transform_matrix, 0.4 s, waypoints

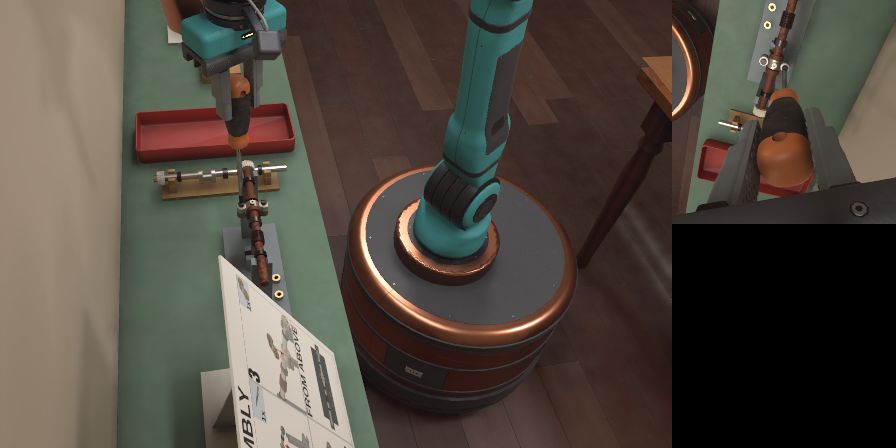R 630 213 1180, 0 0 -100, 94 35 0, 31. Camera 783 827 1684, -29 -59 -75, -93 36 8
matrix: -0.350 0.937 0.002 0.630 0.937 0.350 -0.003 0.213 -0.003 0.001 -1.000 1.180; gripper: 0.031

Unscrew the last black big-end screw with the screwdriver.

matrix: -0.353 0.936 0.001 0.630 0.936 0.353 0.000 0.214 0.000 0.001 -1.000 1.183; gripper: 0.000
